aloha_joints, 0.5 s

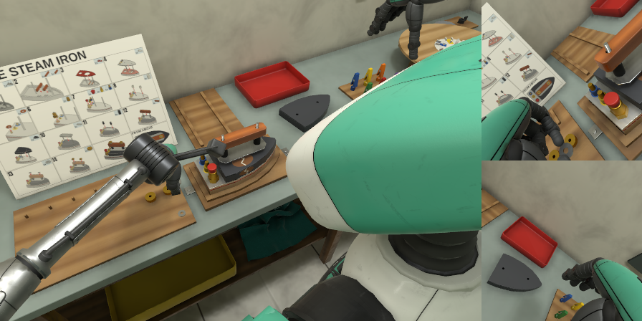R joints 108 101 -53 123 92 -95 32, 381 -416 303, 0 0 -100, 98 -20 0, 96, tips 15 -12 123, 21 106 124, 4 106 125, -13 107 122, -28 104 102. L joints 118 54 -103 124 68 -60 55, 499 93 109, 0 -1 -100, -92 39 -1, 4, tips 17 -33 107, 18 -59 108, 6 -44 65, -10 -42 58, -22 -41 53. Torso joints 173. Base. Camera 73 240 655, 53 -40 -75, -63 -78 -2
[2.060, 0.951, -1.797, 2.166, 1.179, -1.048, 0.960, 0.04, 0.017, -0.033, 0.107, 0.018, -0.059, 0.108, 0.006, -0.044, 0.065, -0.010, -0.042, 0.058, -0.022, -0.041, 0.053, 1.877, 1.771, -0.917, 2.142, 1.606, -1.660, 0.566, 1.00, 0.015, -0.012, 0.123, 0.021, 0.106, 0.124, 0.004, 0.106, 0.125, -0.013, 0.107, 0.122, -0.028, 0.104, 0.102, 0.173, 0.000, 0.000, 0.000]

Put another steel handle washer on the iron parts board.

[1.973, 1.050, -1.917, 2.212, 0.929, -1.040, 1.176, 0.00, 0.017, -0.034, 0.105, 0.018, -0.056, 0.107, 0.006, -0.044, 0.068, -0.010, -0.041, 0.060, -0.021, -0.040, 0.054, 1.881, 1.767, -0.911, 2.137, 1.607, -1.668, 0.565, 1.00, 0.015, -0.012, 0.123, 0.021, 0.106, 0.124, 0.004, 0.106, 0.125, -0.013, 0.107, 0.122, -0.028, 0.104, 0.102, 0.171, 0.000, 0.000, 0.000]
